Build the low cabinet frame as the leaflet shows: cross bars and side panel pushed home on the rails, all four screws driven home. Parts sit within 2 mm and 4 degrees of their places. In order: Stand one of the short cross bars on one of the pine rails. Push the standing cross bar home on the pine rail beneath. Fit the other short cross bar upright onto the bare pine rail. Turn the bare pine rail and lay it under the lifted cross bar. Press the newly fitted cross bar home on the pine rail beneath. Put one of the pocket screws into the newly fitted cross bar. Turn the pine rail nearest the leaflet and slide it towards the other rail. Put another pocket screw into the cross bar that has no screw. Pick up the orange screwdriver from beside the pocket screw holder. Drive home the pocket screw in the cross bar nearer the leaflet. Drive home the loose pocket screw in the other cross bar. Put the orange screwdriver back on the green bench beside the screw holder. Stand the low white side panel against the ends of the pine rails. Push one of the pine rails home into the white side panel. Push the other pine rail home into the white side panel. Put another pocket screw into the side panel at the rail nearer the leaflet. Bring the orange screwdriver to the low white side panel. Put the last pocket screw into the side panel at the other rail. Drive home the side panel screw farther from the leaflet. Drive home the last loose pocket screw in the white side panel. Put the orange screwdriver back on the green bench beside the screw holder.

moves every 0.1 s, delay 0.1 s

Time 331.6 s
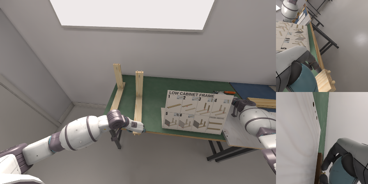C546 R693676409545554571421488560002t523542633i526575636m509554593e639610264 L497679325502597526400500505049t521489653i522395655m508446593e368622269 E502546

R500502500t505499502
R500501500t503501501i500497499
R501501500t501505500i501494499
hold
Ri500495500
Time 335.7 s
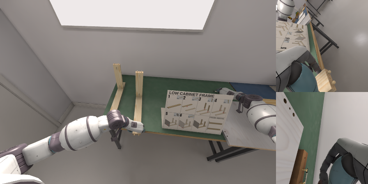C546 R694663410545554571421488560000t524548633i528565635m509555585e646604259 L497679325501597526400500505033t521479653i522405655m508446580e368623268 E502546

R498502496t500499500i500502500m500500502
R498506496t500495500i499506500m500500503
R499510499t500493500i499509500m500502505
R500513501i499508500m500501504
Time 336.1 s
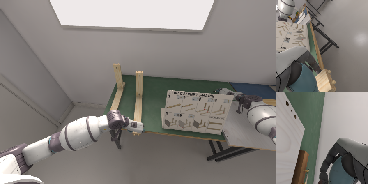C546 R693664409545554571421488560000t524547633i528567635m509555587e646604258 L497679325501597526400500505034t521479653i522405655m508444578e368623268 E502546

R500515501
R500515500m500500502
R500514499m500499502
R500513500t500500501
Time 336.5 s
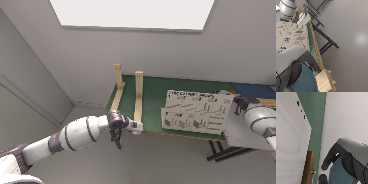C546 R693669409545554571421488560003t524541633i527575635m509556591e643607261 L497679325501597526400500505034t522479653i522405655m508444578e368623268 E502546

R499513500
R500510500m500499501
R500508500
R500505500
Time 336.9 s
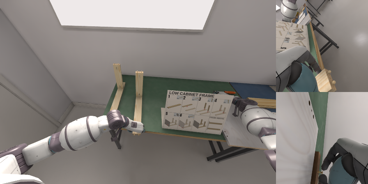C546 R693674409545554571421487560003t524541633i527575635m509555592e640610263 L497679325501597526400500505034t522479653i522405655m508444578e368623268 E502546

R500504500
hold
Rt501500500
hold
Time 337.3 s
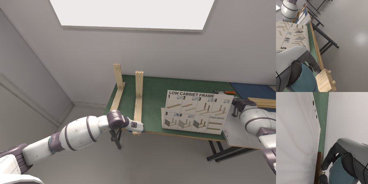C546 R693676409545554571421488560002t523542633i527575635m509554593e639610264 L497679325501597526400500505034t522479653i522405655m508444578e368623268 E502546

Rt502500500
hold
R500501500t503500500
hold
Rt502503500i500497500
Rt501504500i500496500
hold
Rt501504500i500496500
R500501500i501495500
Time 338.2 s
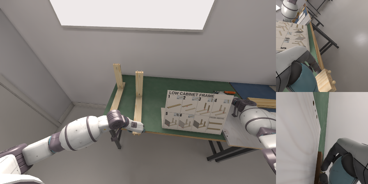C546 R693676409545554571421488560000t523545633i527572635m509554593e639610264 L497679325501597526400500505034t521479653i522405655m508444578e368623268 E502546

Rt501503500
Rt500503500i500495500
Rt500503500i500495499
Rt500503500i500499499
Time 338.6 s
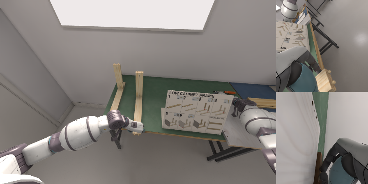C546 R693675409545554571421487560000t524548633i527569636m509554593e639610264 L497679325502597526400500505034t521479653i522405655m508444578e368623268 E502546

Rt500501499i500498498m500500499
Rt501502498i501496497m500500496
hold
Ri501495498m500500496
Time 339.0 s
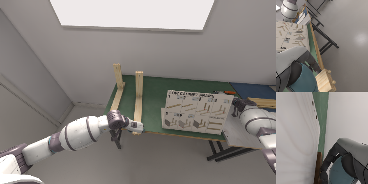C546 R693675409545554571421487560000t524549633i527570636m509554592e639610264 L497679325501597526400500505034t521479653i522405655m508444578e368623268 E502546

Rt500502499m500500496
R501500500m500500496
R502498500m500500496
R502495501m500500496
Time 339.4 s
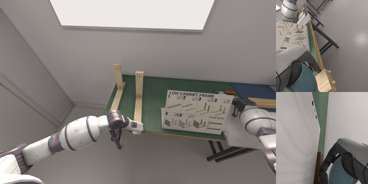C546 R693675409545554571421487560000t524548633i527569636m509554586e639610264 L497679325501597526400500505034t521479653i522405655m508444578e368623268 E502546

R502492501e506493498
R502490502m500501497
R502490501i500497499
R501489502t500502499i500498499m500501500
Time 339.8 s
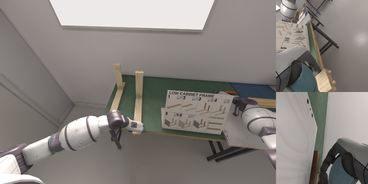C546 R694673410545554571421488560000t524548633i528568635m509554582e641608263 L497679325501597526400500505034t522479653i522405655m508444578e368623268 E502546

R502485502m500500502
R501481502m500500503
R500480500
R499486500i500498500
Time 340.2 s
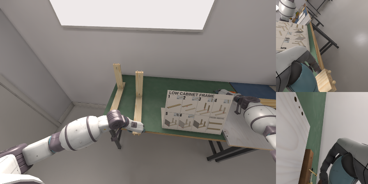C546 R694667410545554571421488560000t524549633i528566635m509555583e643606262 L497679325501597526400500505034t522479653i522405655m508444578e368623268 E502546

R500494499t500502499i500498499
Rm500500499
Rt500503499i500498499m500500498
Rt500501500i500499500m500500499
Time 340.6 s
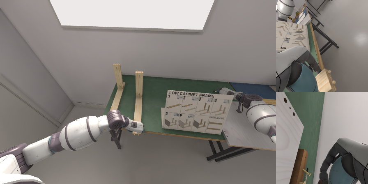C546 R694663410545554571421488560000t524549632i528566635m509555584e645604260 L497679325501597526400500505034t522479653i522405655m508444578e368623268 E502546

R499501500499501500500
R497506499494504501500t500499500i500501500m500500502
R494511497488507502500t500495500i499506500m500501504 Lt503473495
R493513495484508502500t500493500i499508500m500499508
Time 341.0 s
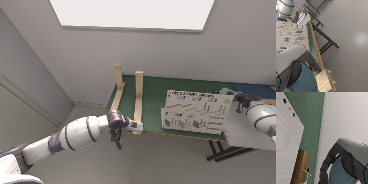C546 R694664410546557568422489562000t524549633i528566635m509555583e646603260 L497679325501597526400500505034t522479653i522405655m508444578e368623268 E502546

R493513494484508502500i499507500e516464509
R497509495490506502500e510475508
Rm500500503
hold
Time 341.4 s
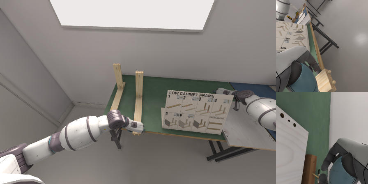C546 R692670408551569551430500571001t524542633i527574635m509554591e652591262 L497679325501597526400500505034t522479653i522405655m508444578e368623268 E502546

hold
hold
hold
hold
R499500501
